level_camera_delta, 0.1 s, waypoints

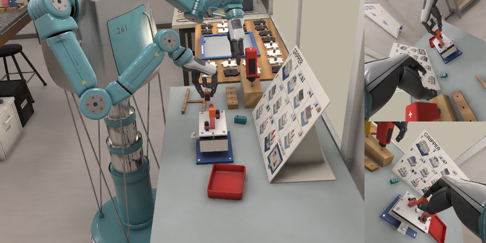R 26 605 1188, 2 100 0, 100 -2 -5, 3, tips 15 35 124, 16 62 125, 7 45 64. L 146 580 1407, 0 100 0, -14 0 99, 37, tips 15 -11 124, 15 -82 126, 6 -44 75. Base. Camera 1599, -4 51 86, 100 9 0

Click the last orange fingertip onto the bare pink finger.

R510510506500500500497t502524490i504476490m500500500 L500500500500500500499t500500500i500500500m500501499 B500500500
